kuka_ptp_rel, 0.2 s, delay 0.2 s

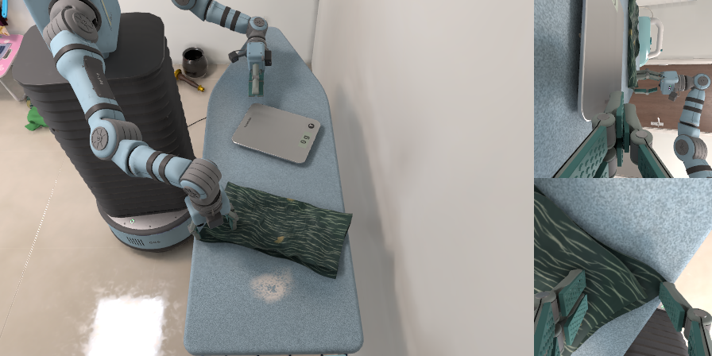R joints 36 64 51 53 -106 38, 319 -612 902, 0 8 -100, -95 -30 -3, 74. L joints 64 -21 8 72 -74 -16, 472 -200 941, -14 -97 -22, -7 -21 98, 0. Torso joints 310. Camera 379 -1061 1735, 8 56 -82, 99 -14 1

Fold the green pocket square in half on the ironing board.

R: PTP_REL {A1 0.14, A2 -0.13, A3 -0.29, A4 -0.22, A5 0.12, A6 -0.20}
L: PTP_REL {A1 -0.04, A2 -0.02, A3 0.09, A4 -0.04, A5 0.01, A6 0.06}
